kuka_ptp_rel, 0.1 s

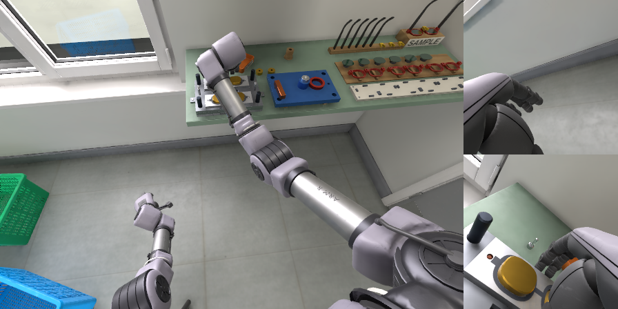R joints 53 8 63 -14 -82 24, 704 -404 863, 0 -6 -100, 85 -53 3, 53, tips 15 15 124, 24 82 125, 5 84 126, -12 41 58, -27 38 53. L joints 40 -14 4 -62 -16 62, 617 79 479, 0 0 -100, -100 0 0, 96, tips 15 12 123, 26 -105 124, 5 -106 125, -16 -106 122, -40 -102 103. Torso joints 288. Base. Camera 212 -41 1384, 39 -31 -87, -62 -78 0

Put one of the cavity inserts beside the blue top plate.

R: PTP_REL {A1 0.43, A2 0.05, A3 -0.22, A4 0.03, A5 -0.17, A6 -0.12}
R: GRIP(38.4)
R: SET_ring({ring_x -0.1, ring_y 0.8, ring_z -1.6})
R: SET_little({little_x -0.2, little_y 0.7, little_z -1.6})
L: PTP_REL {A1 0.35, A2 0.09, A3 -0.77, A4 -1.11, A5 0.30, A6 1.25}
